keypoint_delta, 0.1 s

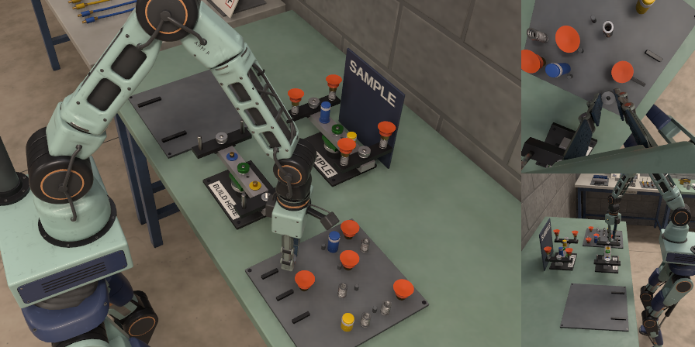R 59 1031 761, 0 100 0, -29 0 -96, 28. Base. Camera 1935, 0 72 70, 100 0 0

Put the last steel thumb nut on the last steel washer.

R496468510488501497513501502 B500500500
